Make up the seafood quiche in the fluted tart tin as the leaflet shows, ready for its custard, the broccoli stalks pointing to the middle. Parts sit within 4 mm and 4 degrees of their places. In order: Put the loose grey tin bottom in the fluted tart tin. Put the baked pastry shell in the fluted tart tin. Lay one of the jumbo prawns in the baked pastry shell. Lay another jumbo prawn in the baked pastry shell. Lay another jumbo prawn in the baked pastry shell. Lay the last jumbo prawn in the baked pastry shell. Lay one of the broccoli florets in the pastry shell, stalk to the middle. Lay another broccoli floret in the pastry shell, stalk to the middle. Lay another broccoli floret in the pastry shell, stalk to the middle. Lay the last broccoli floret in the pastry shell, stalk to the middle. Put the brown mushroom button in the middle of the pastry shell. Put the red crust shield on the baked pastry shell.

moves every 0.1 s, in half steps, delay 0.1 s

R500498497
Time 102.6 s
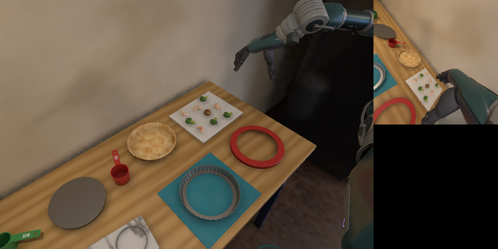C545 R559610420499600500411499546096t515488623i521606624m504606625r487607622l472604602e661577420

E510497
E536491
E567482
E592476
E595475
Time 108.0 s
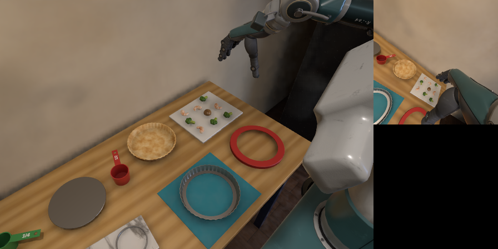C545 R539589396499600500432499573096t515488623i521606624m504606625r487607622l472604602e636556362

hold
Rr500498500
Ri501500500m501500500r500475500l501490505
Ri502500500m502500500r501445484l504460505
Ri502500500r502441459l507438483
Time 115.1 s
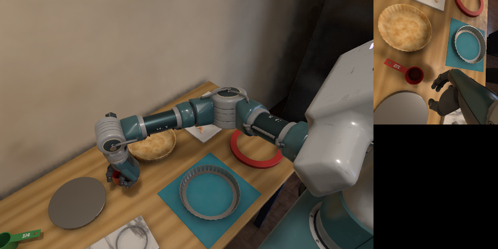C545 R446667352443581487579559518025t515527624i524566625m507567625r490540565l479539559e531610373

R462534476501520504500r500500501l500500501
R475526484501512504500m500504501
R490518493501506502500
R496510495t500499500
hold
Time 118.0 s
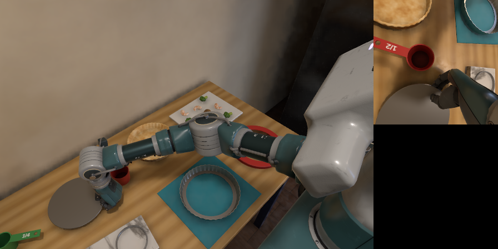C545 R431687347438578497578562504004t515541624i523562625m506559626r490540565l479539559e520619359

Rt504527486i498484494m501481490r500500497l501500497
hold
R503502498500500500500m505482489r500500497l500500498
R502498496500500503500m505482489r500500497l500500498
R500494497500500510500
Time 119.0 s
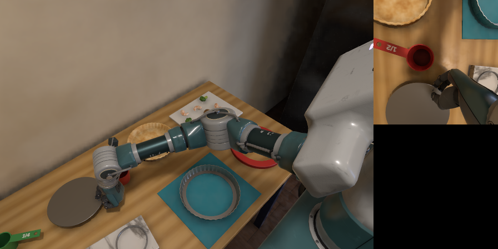C545 R431683347423564496564577503000t515544622i523558624m503555624r491541557l479540552e529621367

R500480497496500538500
R500478497497500540500t502525487m502486492r500502499l500501499
R502466496499500538500
R501442494498500534500
R502418496499498526500
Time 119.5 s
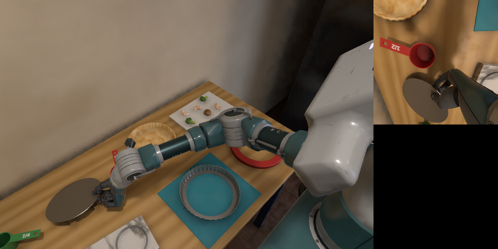C545 R430677347406535496535594502000t516544622i523557623m502552622r490543556l478542551e542627373

R507402500500496513500t500526486
R530412507500490503500
R570448517499478498500
R602482526500470497500
R614494529500466497500
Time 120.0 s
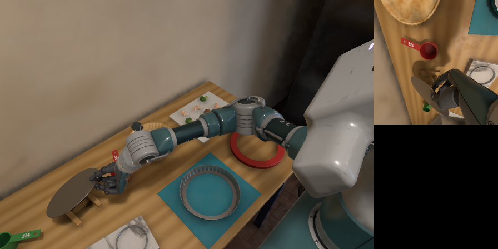C545 R437657348404525488525597503000t516543623i523557623m502551622r490543556l478542550e552620380

R612498526502466496500t499528485e613466530
R611500524502466496500e611466522
R609500525502466496500e608466514
R612500526502464496500
R610498527502464496500
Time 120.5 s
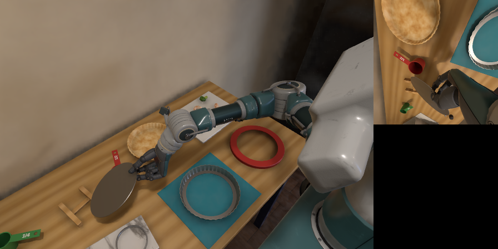C545 R465657355412529462526596512000t515543623i523557623m502551622r490543556l478542550e580613388

R611500524500464497500
R609500526500466497500t498528485m503488493
R609500526502466496500
R609500526502466496500m502488494
R608500524503464498500t497528485m499491496
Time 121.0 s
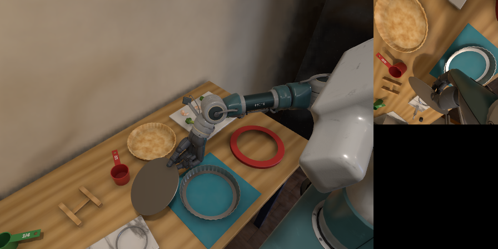C545 R494657362428533439525595521000t515543623i523556623m507553623r490543556l478542550e605606386

R608500524503464498500m498492497
R608500524503466498500
R600504523503470498500t499527485m499488494
R586510518502474499500
R561518512502480499500
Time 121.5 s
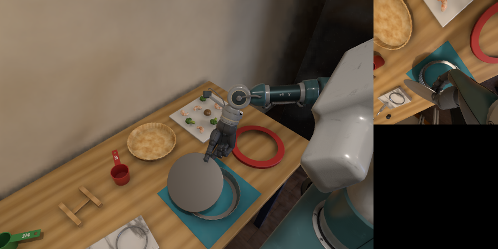C545 R522657368449536422519593531000t513544622i523555623m507555624r490543556l478542550e622599379

R536524505502486499500i498492497m497488495
R516520501
R504514499t502526486i499493497m496488494
Rm497487493
Rm498486493
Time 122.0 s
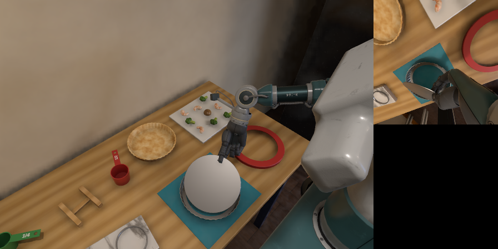C545 R531662370458538418517593534000t512544622i522555623m508556625r490543556l478542550e625599377

Rm498485492
Rt503526486m497486493
hold
R499498496i498491496m502483490
R491500492
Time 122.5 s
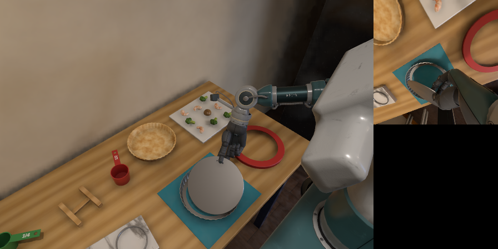C545 R531662370458538418517593534000t511544622i523556623m503555624r490543556l478542550e625599377

R484504485t504526486m501484491
R485520486m498486493
R492534493502500499500
R500536500512500493500t504526486m500485492e489502506
R501530502525500486500m502483491
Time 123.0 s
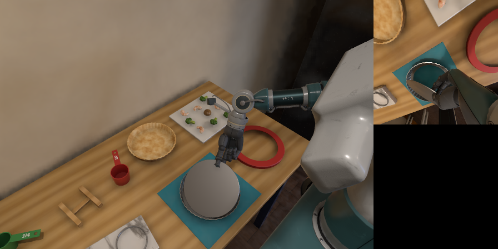C545 R529666368458538418517592534000t512544622i522556623m503555624r490543556l478542550e623601378

R502522503531500484500
R503520500532500483500t503520491i500493498m502487493
R504520502534498482500t500507497i500497499m500496498
R501520502534498482500t499499500i500500499m499500500
R501520502532500483500t500498500i499501499m499501499
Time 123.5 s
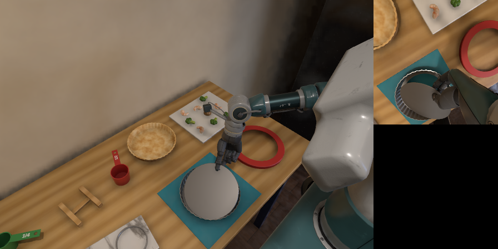C545 R530673370465562430528578556000t512544622i522557624m503555624r490543556l478542550e620601380

R501520502532500483500t500498500i499501500m499501499
R504520502532500483500t500498500i500502500m499501499
R502516503532500483500t501493501i500506501m499504500r500499501l500499501
R504508505531500484500t502488501i501509501m500506500r500499502l501497503
R505504506528500487500t503489502i502509502m503507501r500498506l500499504
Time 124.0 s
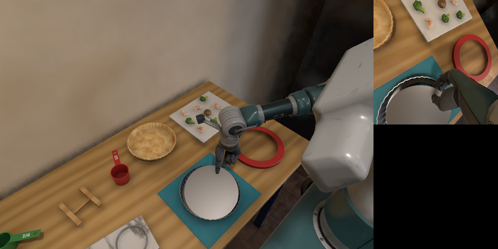C545 R531679372475583451537555574006t512539623i522561623m502559624r490543556l478542551e613604382

R507500510526500488500t502494501i502505501m503505500r500499504l501498504
R506498511522500489500i501501501m505503500l500499505
R504496509516500491500i500498500m503501500r500498503
R504498505511498494500i500496500m501498500r500498503l500501503
R503498500i500496500r500499503l501500502
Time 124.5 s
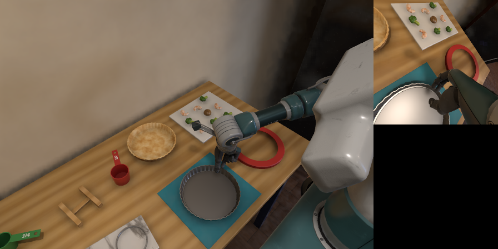C545 R532680376484594469542535584023t514529624i523568625m507567625r490540562l478539557e608606384

R502498499502500499500
Rr500501501
Rr500501501
Rt501500500r500501501
R497494500500502500500
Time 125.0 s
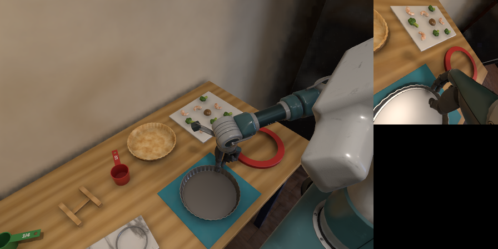C545 R532680376485594471542533585020t514529624i523564625m506565625r490540565l479539559e608606384

R494486502500504500500
R480482517500512500500t500499500i500501500m500501500
R462484536502522499500e462496513
R446490551502532499500
R437494560502538499500
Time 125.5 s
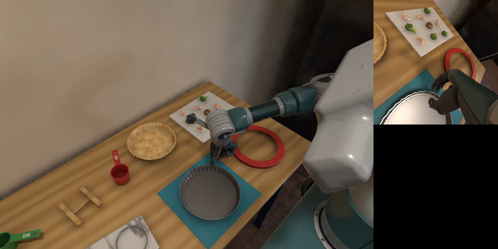C545 R527677382483595473551532579022t515529624i523565625m506566625r490540566l479539559e604606386

R435498564502542499500
R432498566502542499500
R432498566503542498500
R431496564503542498500
R432498563503542498500
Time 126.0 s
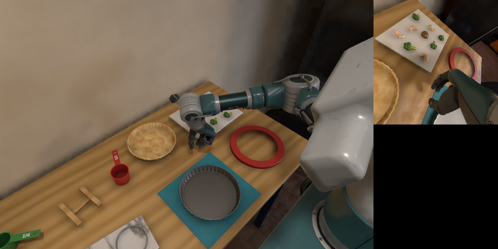C545 R510677399476595481577531556022t515528624i523565625m506566625r490540566l479539559e586609389

R432498563503542500500
R438498561503538500500
R445500554503534500500
R456506541502528499500
R469510528503520500500
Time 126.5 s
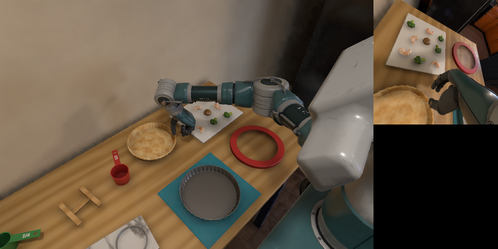C545 R494677415472595490591530528022t515528624i523565625m506566625r490540566l479539559e564610387

R482510516503512500500
R492508506
hold
R500502497
hold
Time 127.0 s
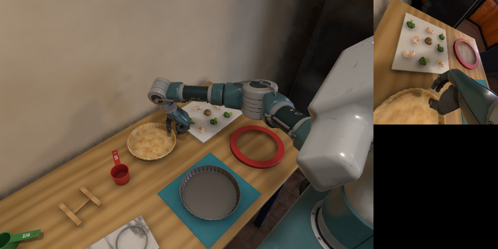C545 R491679418471596493593530521022t515528624i523565625m506566625r490540566l479539559e556611385

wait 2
R501508494
R501518494
R501530494
R499534496
R500532497
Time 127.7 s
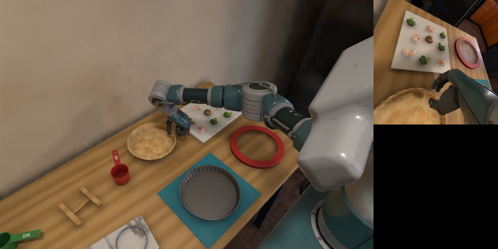C545 R491683418471596493593530521022t515528624i523565625m506566625r490540566l479539559e556613384

R500524497t500502500i500497500m500498500
R500514497502500499500t500504500i500495500m500496500
R502508496t500504500
R500502497t500504500i500495500m500496500
Rt500504500i500495500m500496500
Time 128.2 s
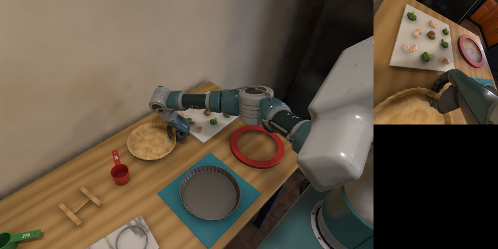C545 R491689418472596493593529521015t515532624i523561625m506562625r490540566l479539559e554615383

Ri500495500m500496500
Rt500504500i500495500m500496500
Rt500504500i500495500m500496500
Rt500504500i500495500m500496500
Rt500499500i500498500m500495500
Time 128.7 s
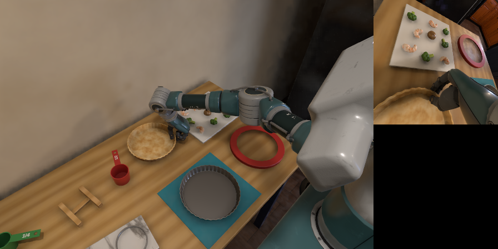C545 R491689418472596493593529521004t515536624i524554626m506557625r490540566l479539559e554615383

Ri500499499m500495500
Rt500507498i499495498m500499499
Rt502519494i498491497m499496497r500500498l500501498
Rt503527489i497488495m499492494r500500497l501500497
R502496496500500503500t503527488i496487494m499490494l501500497
